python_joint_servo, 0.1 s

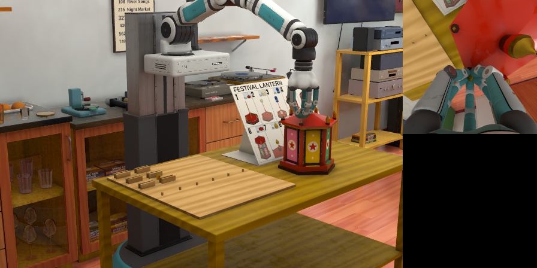R joints 3 58 59 0 62 -14, 760 -29 218, 0 0 -100, 98 20 0, 8, tips 0 -13 146, 13 -4 146, 7 10 147, -6 8 147, -10 -4 147. Torso joints 826. Base. Camera 1928 -1527 605, -73 65 -24, 67 75 0
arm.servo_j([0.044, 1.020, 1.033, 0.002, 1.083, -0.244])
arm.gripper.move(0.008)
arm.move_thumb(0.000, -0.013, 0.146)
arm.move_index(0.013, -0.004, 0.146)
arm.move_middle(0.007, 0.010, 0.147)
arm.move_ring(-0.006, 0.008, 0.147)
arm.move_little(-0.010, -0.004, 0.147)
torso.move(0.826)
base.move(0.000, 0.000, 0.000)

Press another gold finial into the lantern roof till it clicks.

arm.servo_j([0.045, 1.018, 1.037, 0.002, 1.081, -0.246])
arm.gripper.move(0.000)
arm.move_thumb(0.000, 0.002, 0.137)
arm.move_index(-0.008, 0.003, 0.132)
arm.move_middle(-0.005, -0.009, 0.132)
arm.move_ring(0.006, -0.010, 0.132)
arm.move_little(0.012, 0.004, 0.132)
